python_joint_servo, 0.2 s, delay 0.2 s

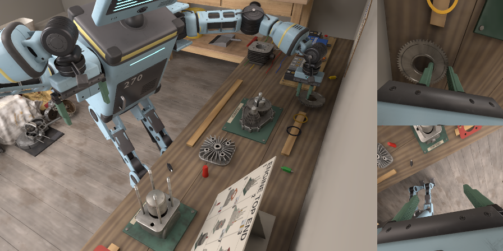R joints 14 111 51 124 -52 106 -129, 320 -343 344, 0 0 -100, 0 -100 0, 110. L joints 122 51 -113 55 -76 76 -76, 596 514 42, -2 0 -100, -98 -22 2, 33. Torso joints 389. Base. Camera 943 -574 800, -53 52 -67, 73 68 -5
right.servo_j([0.251, 1.930, 0.896, 2.164, -0.902, 1.847, -2.246])
right.gripper.move(0.110)
left.servo_j([2.128, 0.884, -1.977, 0.954, -1.330, 1.325, -1.319])
left.gripper.move(0.033)
torso.move(0.389)
base.move(0.000, 0.000, 0.000)

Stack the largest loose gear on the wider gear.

right.servo_j([0.252, 1.928, 0.896, 2.165, -0.903, 1.849, -2.246])
left.servo_j([2.313, 1.007, -1.969, 1.348, -1.403, 1.433, -1.047])
left.gripper.move(0.019)
